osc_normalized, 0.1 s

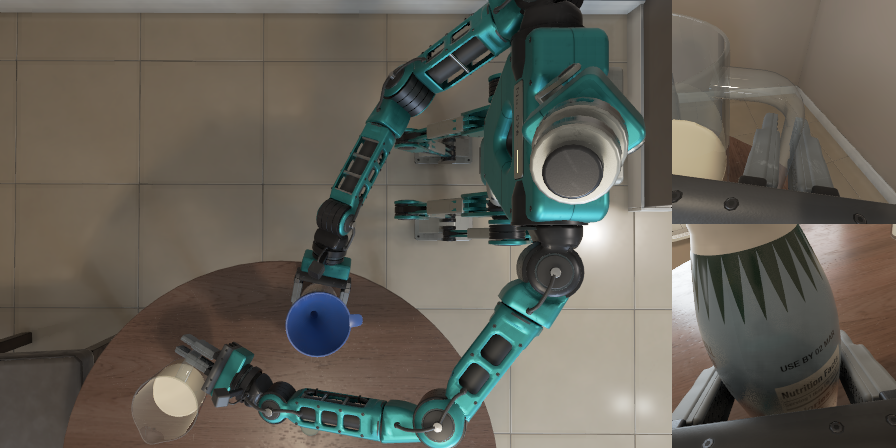R 433 330 119, 19 92 -35, 98 -20 0, 83. L 680 384 199, 86 -45 -22, -46 -89 1, 14. Camera 394 164 1249, 0 -1 -100, -100 0 0

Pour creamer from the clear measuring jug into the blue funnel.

[0.000, 0.000, 0.000, 0.000, 0.000, 0.000, -0.66, 0.017, 0.053, 0.131, -0.029, 0.001, 0.090, 0.99]
